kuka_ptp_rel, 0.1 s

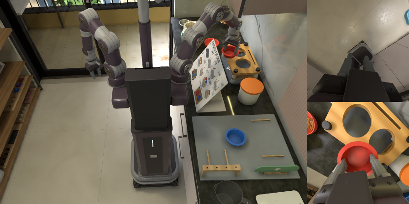R joints 55 29 15 89 2 41 -14, 331 -563 193, 9 -9 -99, -68 -74 1, 72. L joints 45 4 41 119 1 15 -6, 242 366 110, 0 0 -100, 64 -77 0, 36. Torso joints 767. Base. Camera -986 -27 1260, 64 1 -77, -4 -100 -4

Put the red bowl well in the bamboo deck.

R: GRIP(77.5)
SET_base({forward 4.8, left 0.0, turn_left 0.00})
